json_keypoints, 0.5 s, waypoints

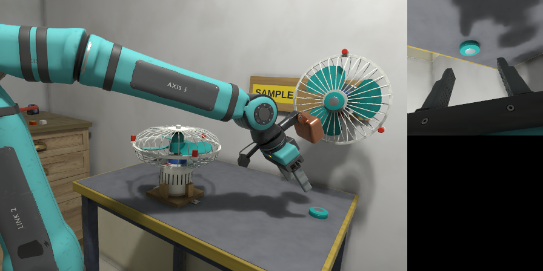R 472 -309 945, 49 -39 -78, 62 78 0, 64. Camera -216 -491 1185, 80 56 -20, 58 -81 6
{"arm": {"points": [413.7, -262.0, 1038.4, 446.0, -341.5, 944.5, 498.5, -275.5, 944.6]}}

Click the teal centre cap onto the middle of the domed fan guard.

{"arm": {"points": [459.0, -313.9, 960.4, 493.1, -394.7, 868.4, 545.4, -328.6, 868.2]}}
